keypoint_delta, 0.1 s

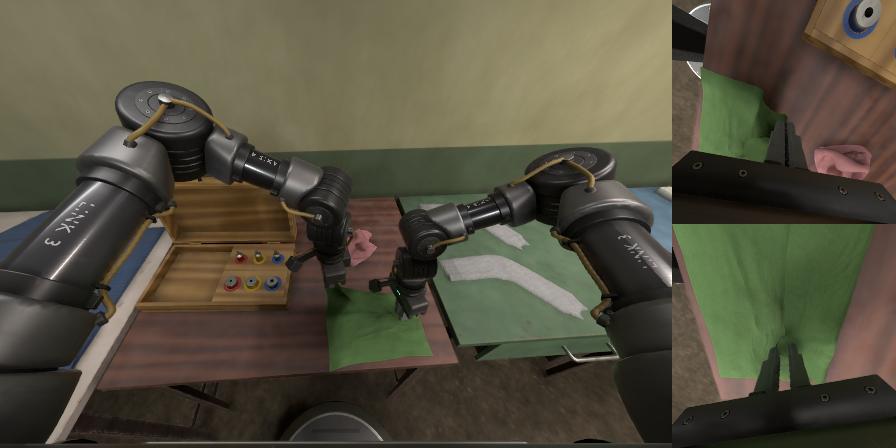R 181 616 266, 3 99 -11, -28 12 95, 13. L -13 519 306, 0 100 0, -21 0 98, 2. Base. Head 0 45. Camera 632, 0 71 71, 100 0 0

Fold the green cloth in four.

R499500504497502513504499488 L500500500501500496499500505 B500500500 E501500
